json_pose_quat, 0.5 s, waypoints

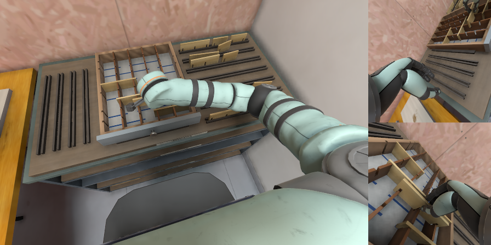R 483 -23 101, 7 -2 -100, 100 0 7, 1, tips 13 32 104, 19 45 105, 3 46 106. L 403 390 227, 0 -1 -100, -90 43 0, 25, tips 13 -20 104, 18 -58 105, 3 -58 105. Base. Camera 123 -17 588, 42 -15 -89, -27 -96 4
{"right": {"position": [0.483, -0.023, 0.101], "rotation": [0.034, 0.708, 0.705, 0.017], "gripper": 0.001, "thumb": [0.013, 0.032, 0.104], "index": [0.019, 0.045, 0.105], "middle": [0.003, 0.046, 0.106]}, "left": {"position": [0.403, 0.390, 0.227], "rotation": [0.001, 0.535, -0.845, 0.003], "gripper": 0.025, "thumb": [0.013, -0.020, 0.104], "index": [0.018, -0.058, 0.105], "middle": [0.003, -0.058, 0.105]}, "base": [0.000, 0.000, 0.000]}

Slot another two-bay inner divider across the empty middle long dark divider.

{"right": {"position": [0.484, -0.023, 0.093], "rotation": [0.035, 0.709, 0.704, 0.018], "gripper": 0.000, "thumb": [0.015, 0.049, 0.097], "index": [0.017, 0.034, 0.100], "middle": [0.004, 0.040, 0.103]}, "left": {"position": [0.404, 0.390, 0.228], "rotation": [0.000, 0.529, -0.848, 0.001], "gripper": 0.026}}
